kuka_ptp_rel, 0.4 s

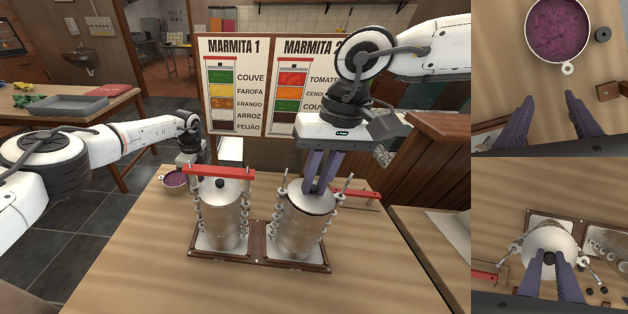R joints -48 144 59 104 -59 80 61, 431 -171 252, 0 0 -100, 8 100 0, 20. L joints 89 8 -109 40 -76 77 -75, 624 138 59, 0 0 -100, 96 -26 0, 55. Torso joints 364. Base. Head 0 37. Camera 157 0 547, 80 0 -61, 0 -100 0

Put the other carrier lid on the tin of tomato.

R: PTP_REL {A1 -0.45, A2 0.06, A3 -0.51, A4 0.22, A5 -0.44, A6 -0.81, A7 0.05}
R: GRIP(10.6)
L: PTP_REL {A1 -0.06, A2 -0.17, A3 0.01, A4 -0.32, A5 0.03, A6 0.07, A7 -0.14}
